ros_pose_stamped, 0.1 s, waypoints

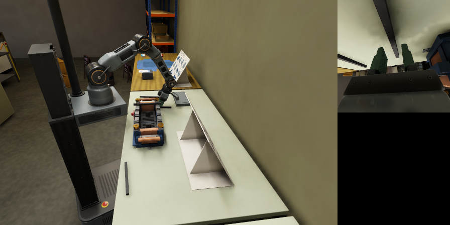R 476 35 43, -34 19 -92, -49 -87 0, 35. Base. Camera -77 -1053 682, 43 74 -51, 87 -49 2
pose: {position: {x: 0.4764, y: 0.0352, z: 0.0428}, orientation: {x: -0.948, y: 0.249, z: 0.193, w: 0.050}}
gripper: {position: 0.0345}
base: {forward: 0.0000, left: 0.0000, turn_left: 0.000}

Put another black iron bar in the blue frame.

pose: {position: {x: 0.4764, y: 0.0352, z: 0.0278}, orientation: {x: -0.950, y: 0.247, z: 0.186, w: 0.048}}
base: {forward: 0.0005, left: 0.0000, turn_left: 0.000}
